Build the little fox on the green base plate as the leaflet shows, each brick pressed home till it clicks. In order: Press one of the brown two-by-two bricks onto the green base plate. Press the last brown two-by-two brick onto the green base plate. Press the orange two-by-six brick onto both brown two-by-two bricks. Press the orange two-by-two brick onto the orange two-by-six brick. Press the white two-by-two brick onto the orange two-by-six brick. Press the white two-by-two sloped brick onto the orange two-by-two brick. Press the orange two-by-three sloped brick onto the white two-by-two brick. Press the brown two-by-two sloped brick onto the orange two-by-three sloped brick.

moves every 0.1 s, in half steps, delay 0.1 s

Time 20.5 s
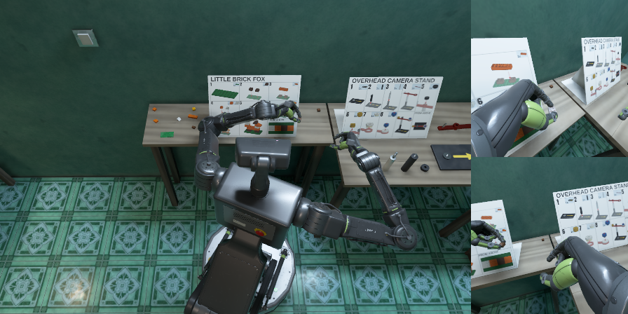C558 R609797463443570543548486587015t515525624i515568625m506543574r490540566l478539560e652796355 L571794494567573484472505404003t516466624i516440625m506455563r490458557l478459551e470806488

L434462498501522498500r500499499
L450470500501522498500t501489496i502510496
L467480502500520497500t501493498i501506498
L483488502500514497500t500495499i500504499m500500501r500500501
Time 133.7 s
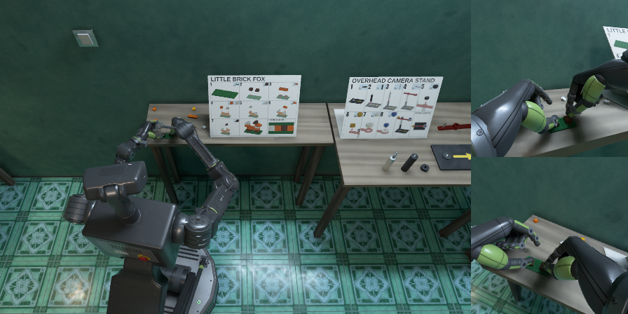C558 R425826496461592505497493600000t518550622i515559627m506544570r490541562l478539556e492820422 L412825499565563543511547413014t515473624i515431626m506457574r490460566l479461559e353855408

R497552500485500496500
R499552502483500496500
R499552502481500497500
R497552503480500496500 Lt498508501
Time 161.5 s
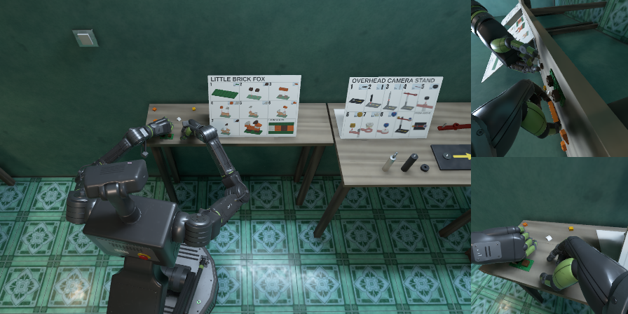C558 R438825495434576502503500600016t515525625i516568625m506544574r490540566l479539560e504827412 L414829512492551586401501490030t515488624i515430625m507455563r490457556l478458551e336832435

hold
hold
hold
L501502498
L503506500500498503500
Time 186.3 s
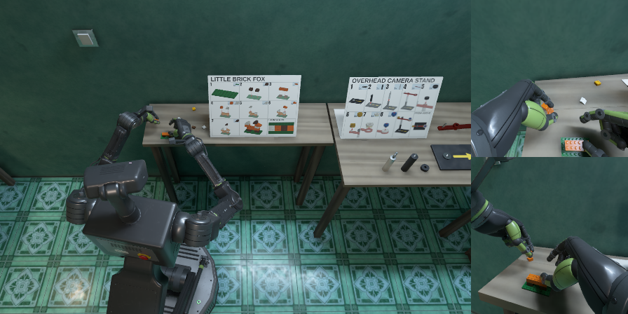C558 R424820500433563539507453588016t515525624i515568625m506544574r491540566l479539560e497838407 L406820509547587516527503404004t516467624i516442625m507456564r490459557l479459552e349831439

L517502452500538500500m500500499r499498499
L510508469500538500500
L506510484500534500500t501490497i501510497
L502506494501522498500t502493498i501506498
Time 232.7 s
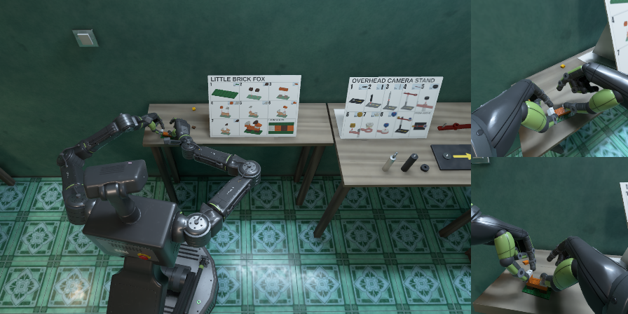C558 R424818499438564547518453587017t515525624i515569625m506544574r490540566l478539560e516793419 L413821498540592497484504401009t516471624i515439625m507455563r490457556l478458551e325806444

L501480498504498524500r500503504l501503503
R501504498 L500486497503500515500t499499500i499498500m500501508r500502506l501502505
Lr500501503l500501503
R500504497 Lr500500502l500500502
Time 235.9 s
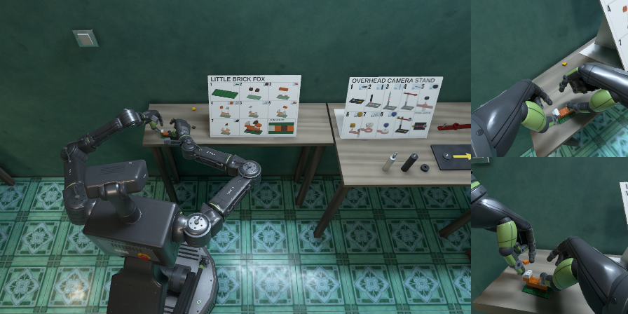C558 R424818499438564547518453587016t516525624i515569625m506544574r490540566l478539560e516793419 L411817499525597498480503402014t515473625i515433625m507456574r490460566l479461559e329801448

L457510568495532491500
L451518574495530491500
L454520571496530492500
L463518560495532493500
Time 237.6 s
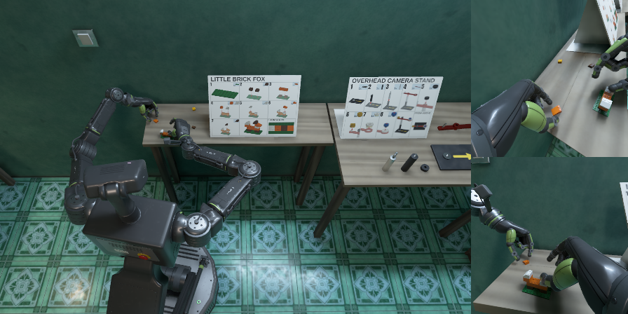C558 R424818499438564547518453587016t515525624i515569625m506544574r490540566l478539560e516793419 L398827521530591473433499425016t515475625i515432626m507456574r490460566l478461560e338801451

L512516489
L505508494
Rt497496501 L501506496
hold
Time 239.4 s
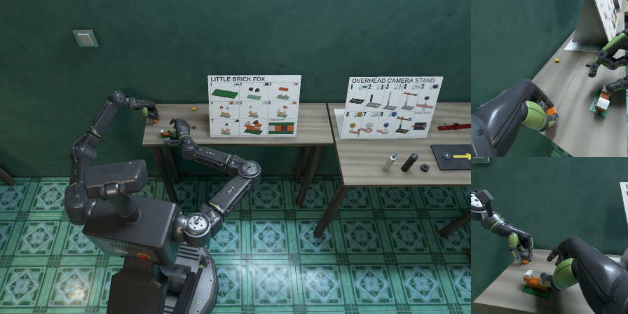C558 R424818499438564547518453587016t515525624i515569625m506544574r490540566l478539560e516794419 L400830520530591473433500425007t516470625i516441626m507456574r490460566l478461560e337804450

Lt499495499i501506498m500500499
Lt500489496i502511495m500500497r500499498l501499498
Lt501484494i503516493r500500497
R501502498t498497501 L501502498500496500500i502514494m500500497r500500497l501499497
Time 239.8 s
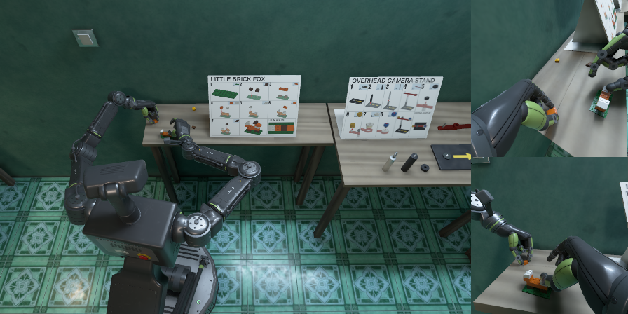C558 R424818499438564547518453587016t515525624i515569625m506544574r490540566l478539560e516794419 L400830520530591473433500425005t516470625i516444626m507456572r490460564l479460558e337804450

R501494498 L501496498500482500500i502514495m500500497r500500497
R501486498 L501488496500470500500m500500497r500500497l501500498
R504478498 L508480494500462500500t500487497i502513496m500500497r500500497l500500498
R508474491499500502500t500501500 L518476491500460500500t500491498i501509497m500500497r500500497l500500498
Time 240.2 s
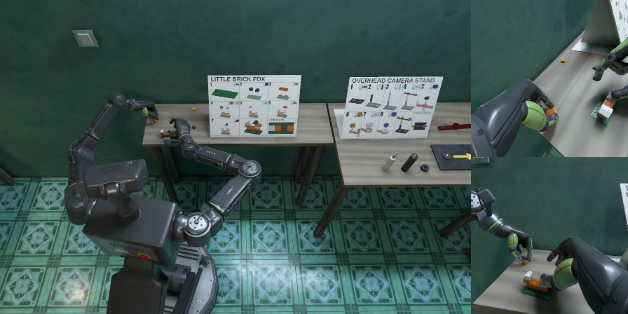C558 R424816499439564546517454587018t513523625i515569625m506544574r490540566l478539560e516793419 L401828520534591478446500416004t516469624i516443626m507456569r490460561l479460556e334805448

R510478475491498505500t501502500 L536480488500462500500t500492498i501508497m500500497l500500498
R509488458482496509500t502502499e523466485 L551486488500462500500t501490497i502510497m500500497r500499498l500499498
R497508438480494509500 L563492487500462500500t501488496i502511496m500500497r500499498l500499498
R487524424477494509500 L566494487500462500500t501487496i502513495l500499498
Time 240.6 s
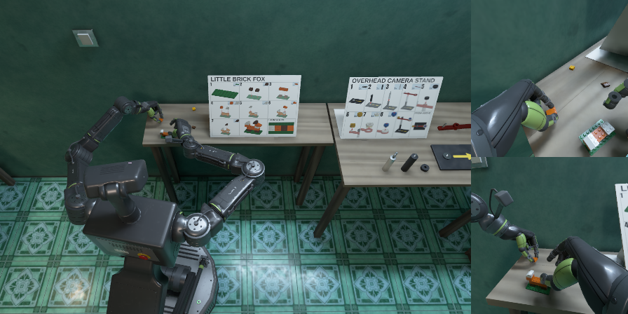C558 R425813493435565540518462591016t515525624i515569625m506544574r490540566l478539560e520788417 L409825518539591488472500404005t515469624i516443626m507456565r490460558l479459553e332805448

R483530423477494509500 L567494485500462500500t501492498i501509497m500499498r500499499
R482528431477494509500e510502491 L561496486500462500500i501507498m500499500r499498499
R486524444477496509500 L553498487500460500500m500500501r499499500
R490518455477496509500 L545498490501460498500l500500501
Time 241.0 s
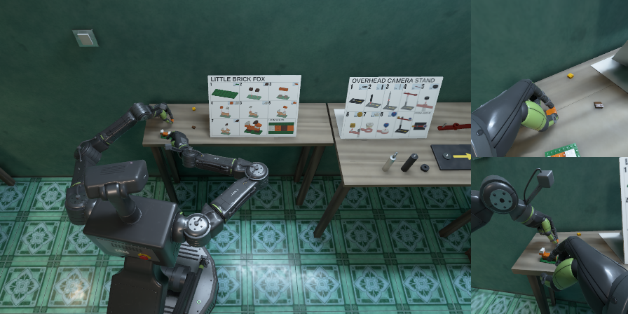C558 R422820477429566526516479597016t515525624i515568625m506544574r490540566l478539560e523789414 L423825516540592500499500400005t515469624i516443626m507455564r490458557l478459551e341806451

R491512467477494509500 L536498491501462498500r500500501
R495506478480496509500 L530500491500462500500
R498502490489498504500 L522502492500462500500e546492507
L516504493500462500500
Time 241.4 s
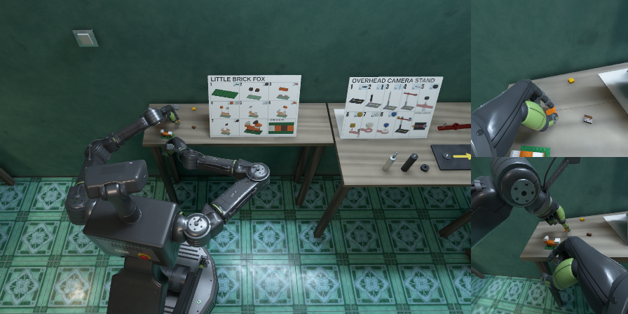C558 R420823470424564514514495599016t515525624i515568625m506544574r490540566l478539560e524788413 L430825515539591512528500404005t516469624i516443626m507456565r490458558l478459552e352806453

L511502496500462500500
L509504495500462500500
L505502497500462500500
L504500495500462500500
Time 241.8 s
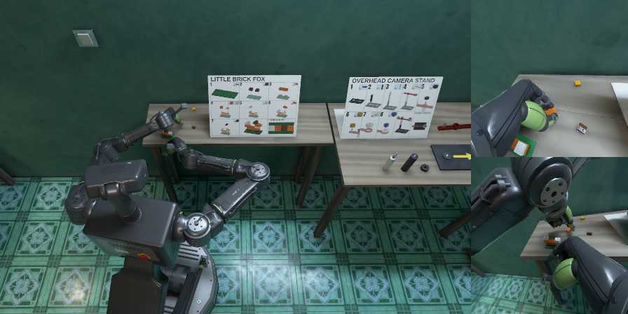C558 R420823470425564513513496599016t515525624i515569625m506544574r490540566l478539560e524787413 L433826515534591522554500416005t515469624i516443626m507456565r490458558l478459552e361805453

L503498497500462500500
L501500496500462500500
L501500496500462500500
L503500497500462500500
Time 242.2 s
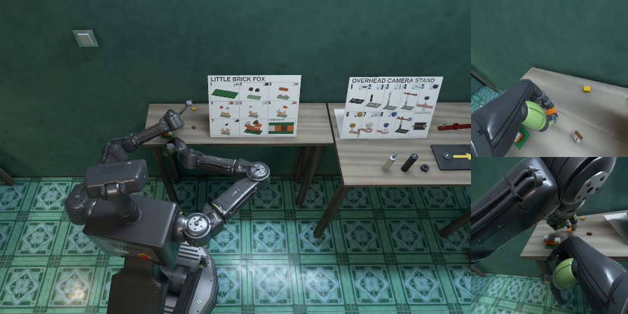C558 R420823470425564513513495599016t515525624i515569625m506544574r490540566l478539560e524787413 L433827514527591531575500434005t515469624i516442626m507456565r490458558l478459552e371805453

L501498498500462500500e551482495
L501498498500462500500
L503500497500462500500e549470494
L503502497499462502500e550460492
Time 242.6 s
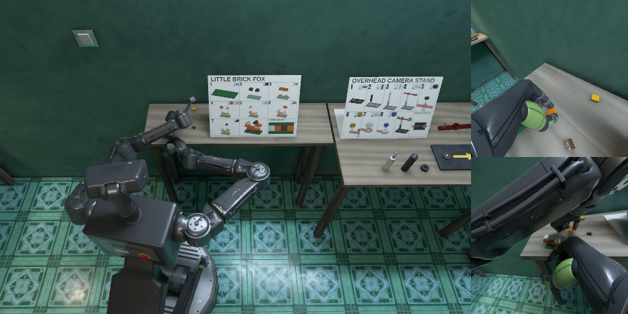C558 R420823470425564513513495599016t515525624i515569625m506544574r490540566l478539560e524787413 L433827514517591537591500458005t516469624i516443626m507456565r490458558l478459552e381802452

L501500498500462500500t502492498m500500501e549456491
L500500497500464500500e550460487
L497500497500478500500
hold
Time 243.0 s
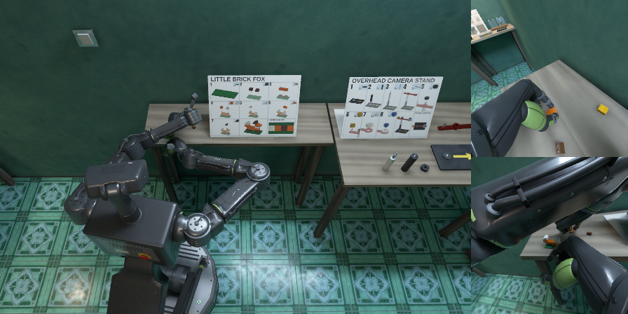C558 R420823470425564513513495599016t515525624i515569625m506544574r490540566l478539560e524787413 L433827514506591540599501484005t516469624i516443626m507456565r490458558l478459552e392794450

hold
L498498499
hold
hold
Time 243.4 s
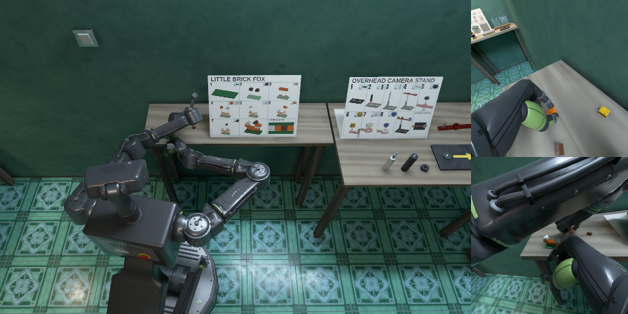C558 R420823470425564513513495599016t515525624i515569625m506544574r490540566l478539560e524787413 L433828514506591540599501484005t517469624i516443626m507456565r490458558l478459552e393793449

hold
L496496499
R496500499
hold
hold
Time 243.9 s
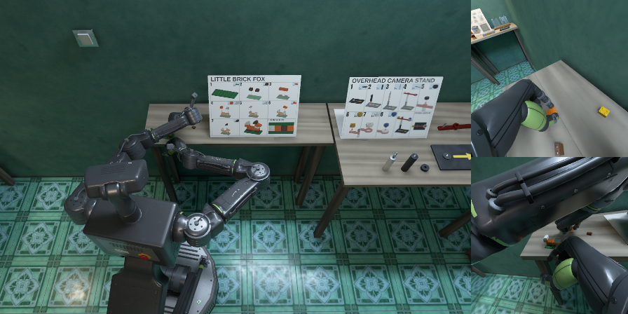C558 R420823470425564513513495599016t515525624i515569625m506544574r490540566l478539560e524787413 L433827514506591540599501484005t517469624i516443626m507456565r490458558l478459552e393793449

L498498499
L497502500
L497508500500500497500
L496510499
L497506497
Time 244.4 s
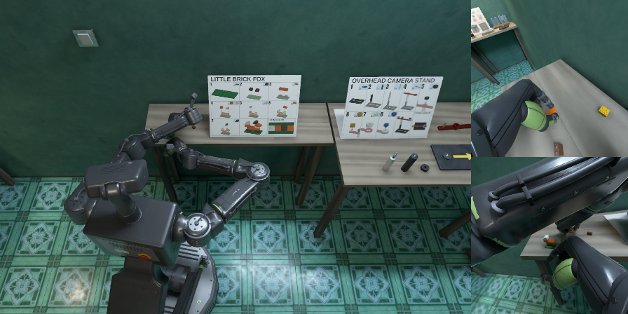C558 R420823470425564513513495599016t515525624i515569625m506544574r490540566l478539560e524787413 L433829515507591540599500484005t517469624i516443626m507456565r490458558l478459552e393793449

L498502499
L498500499
hold
R498498499 L498502499t500493498i501509497
Lt500491498i501510497m500500499
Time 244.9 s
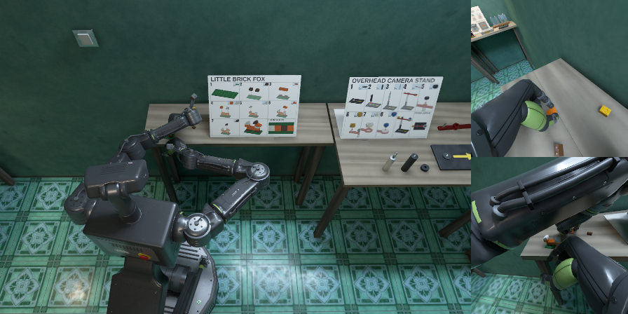C558 R420823470425564513513495599016t515525624i515569625m506544574r490540566l478539560e524787413 L433829515507591540599500484005t517469624i516443626m507456565r490458558l478459552e392794449

Lt500490497i502511496r500499499l501500499
Lt501488497i502513496m500500498
Lt501486496i502514495r500499498
Ll500499499
Lt500493499i501507498r500500499
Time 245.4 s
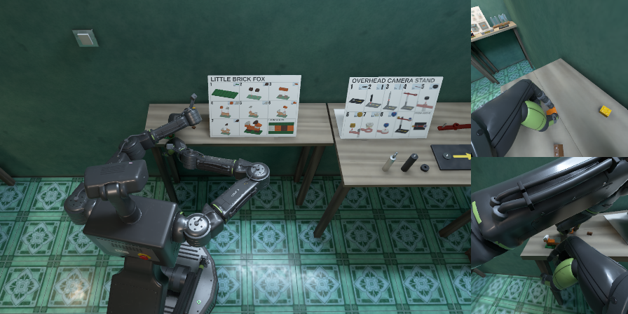C558 R420823470425564513513495599016t515525624i515569625m506544574r490540566l478539560e524787413 L433830515507591540599500484005t516469624i516443626m507455564r490457557l479459552e392794449

L500500497t500501500i500499500m500500501r500500501l500500501
L500498497t500502500i500497500l500501501e499494502
L498498499t500504500i499496500e500490503
Lt500511499i499485499m500500502r500501502l500500501e497486503
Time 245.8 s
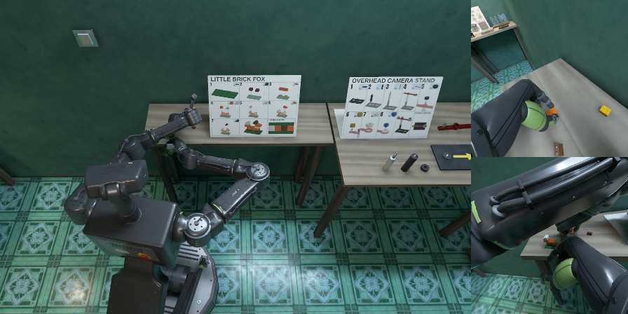C558 R420823470425564513513495599016t515525624i515569625m506544574r490540566l478539560e524787413 L433829515507591540599500484007t516471625i516442626m507455564r490457557l478459552e392794449

L498494499t499513500i499482499m500499504r500502503l500500502
L497484497t499508500i499482499m499499504r500501502l501502505
L497474497t499500500i500495500m499501507r500503504l501502505e497478503
L494472501503510500500i500502500r500502504l500500503e477470512
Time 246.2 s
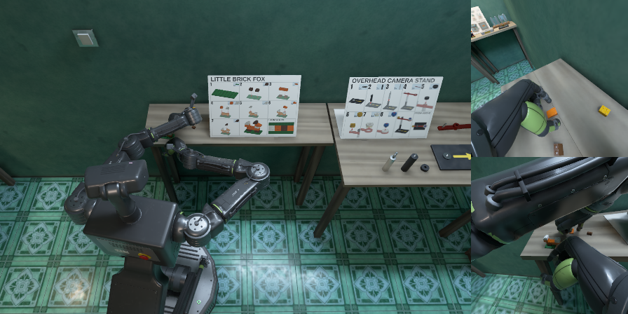C558 R420823470425564513513495599016t515525624i515569625m506544574r490540566l478539560e524788413 L433828514507591540599499484029t515482625i515423625m506455568r490459560l478460555e391790450

L487478500506522499500t500497500m500501504l500500502
L483486499508532499500i500503500m500500502r500500502l500500502
L481492497510534498500r500500502l501501502
L484494497511534496500
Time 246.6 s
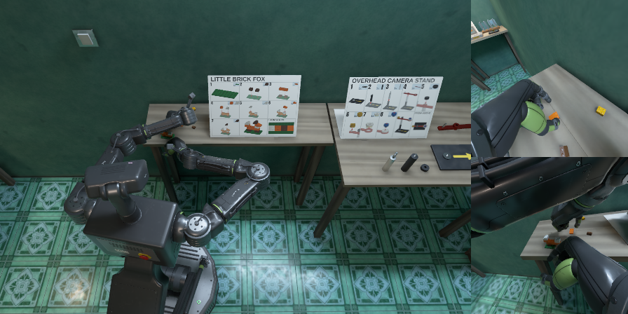C558 R420823470425564513513495599016t515525624i515569625m506544574r490540566l478539560e524787413 L431824515513590542596500470023t515479624i515426625m506456573r490461564l478460558e382788453

L488496498509534495500r500499501
R502496501498510499500 L490498500508536496500r500499501e434502508
R502492507497524497500 L490498500508536496500
R503486515497534497500 L486498498508534494500
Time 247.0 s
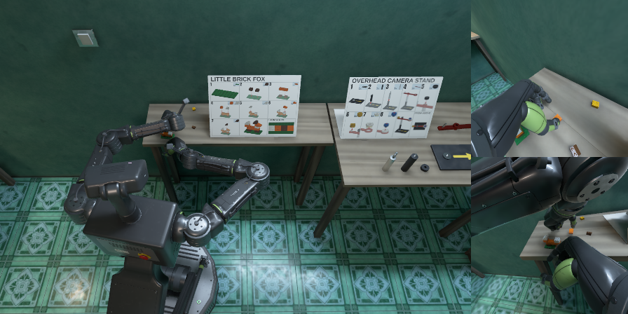C558 R420823471426565517519496598016t515525624i515569625m506544574r490540566l478539560e523788414 L429823515528586543583501444023t515479625i515427625m506456574r490460566l479461559e363790456

R504482524498538496500e464496530 L480498499508534494500
R507480535498538496500e460486532 L472496500508534494500e421518492
R511478546498540496500e460486532 L462496499506536492500
R515482551497540497500e459484531 L450498498508536491500
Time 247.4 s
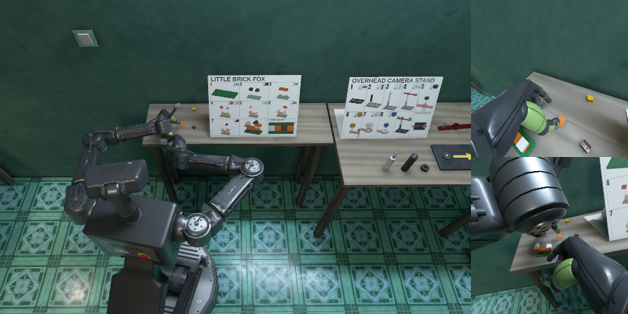C558 R422820476433567532541497591016t515525624i515568625m506544574r490540566l478539560e517787419 L426823515541582540569502427023t515479625i515427625m506456574r490460566l479461559e351792455

R516484552497538497500 L439496496508534491500
R516490552498538496500 L425498487505534491500
R515492554498538496500 L417494481505534491500
R515500554497538497500 L414498465505536491500e380496429
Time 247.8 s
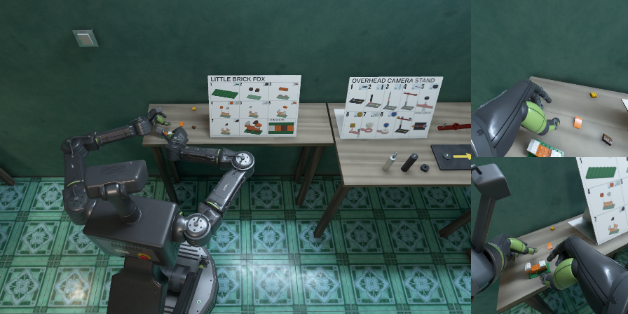C558 R426817489446569548565498576016t515525624i515569625m506544574r490540566l478539560e508784425 L414823514555577531548502412023t515479625i515427625m506456574r490460566l479461559e329795449

R515504551497538497500 L420498452505536491500e389488421
R516506547498538499500 L451500446503534490500e418492432
R512508541497538500500 L499502448502534488500e454498459
R513508537497540500500 L532504459502536488500
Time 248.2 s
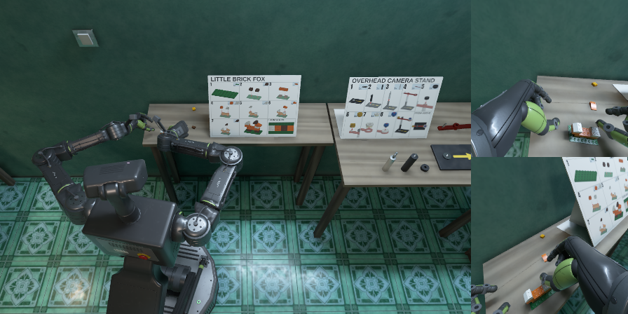C558 R429818500462571560584499555016t515525624i515568625m506544574r490540566l478539560e497785430 L398823504566573518524503403023t515479625i515427625m506456574r490460566l479461559e306794434

R510510532496540499500 L538506477502536491500
R505508525497538500500e432498516 L529506490500536490500
R500512518497538500500 L518506497500534490500
R500508513498538499500 L507502501502524491500
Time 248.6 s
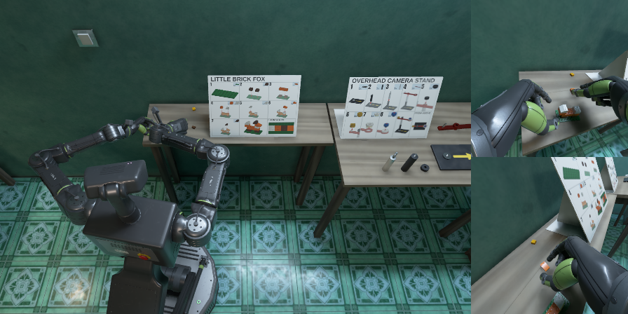C558 R432821509483573566597500525016t515525624i515568625m506544574r490540566l478539560e480786435 L406825498575566497494502400023t515479625i515427625m506456574r490460566l479461559e305793432

R499508507497538500500 L504496501501512496500
R500504503497528500500
L503498497
R503498497
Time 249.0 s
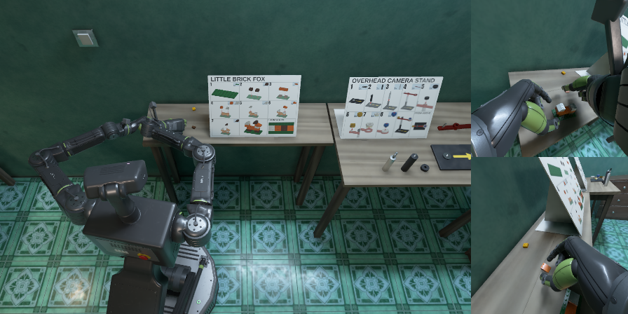C558 R432823511497574567600501503016t515525624i515568625m506544574r490540566l478539560e470787435 L406824498576564491486503401023t515479625i515427625m506456574r490460566l479461559e305793433

hold
R501498498500500500500
hold
hold
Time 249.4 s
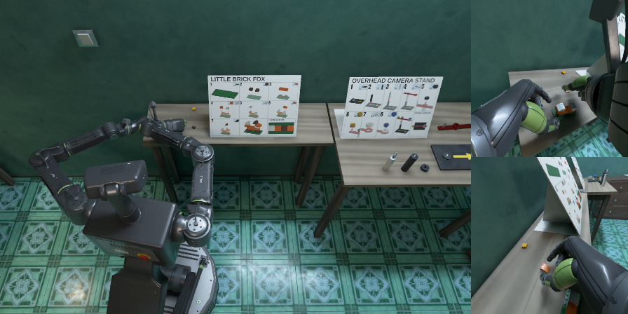C558 R432823511498575567600501502016t515525624i515568625m506544574r490540566l478539560e469788435 L406825498576564491486503401023t515479625i515427625m506456574r490460566l479461559e305793432

L503498497
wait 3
R506504502
R512514510501502498500
R516522516
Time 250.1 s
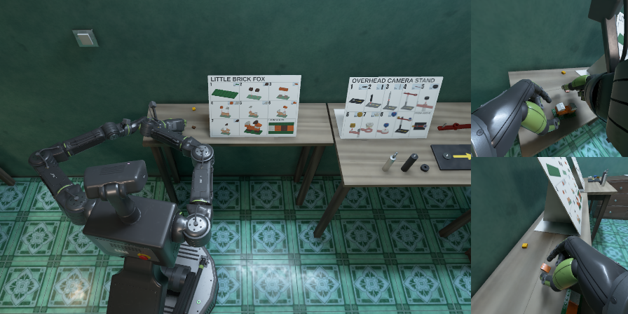C558 R432823511498575567600501502016t515525624i515568625m506544574r490540566l478539560e469788435 L406825498576564491486503401023t515479625i515427625m506456574r490460566l479461559e305793432

R507524516
R503518513
R502508504
hold
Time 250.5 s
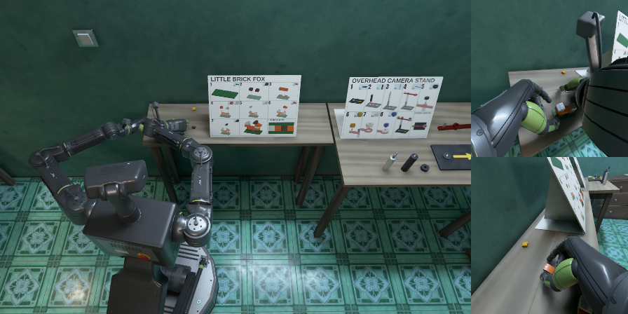C558 R434828515499574567600500501016t515525624i515568625m506544574r490540566l478539560e467790435 L406825498576564491486503401023t515479625i515427625m506456574r490460566l479461559e305793432

R503502497
Ri500498500
R501500498t500505499i501494499m500500499r500500499l501500499
Rt500509498i501490497m500500497r500500497l501500497
Rt500510498i501490497
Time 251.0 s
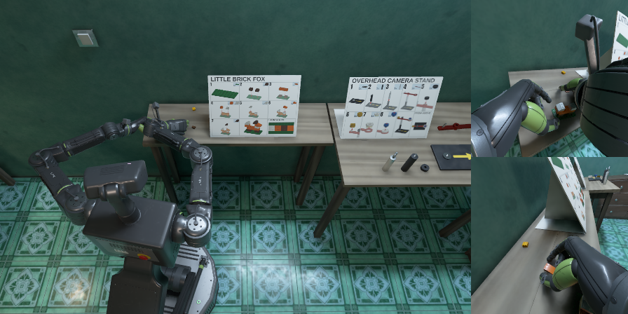C558 R434829515499574567600500501015t516525624i515567625m506544574r490540566l479539560e467791435 L406825498576564492486503401023t515479625i515427625m506456574r490460566l479461559e305793432

Rt498496501i499505501m500500501r500500501l500500501
Rt498493502i499509502l500500502
Rt498491502i499509502
Rt498495502i500502501m500500501r500500501
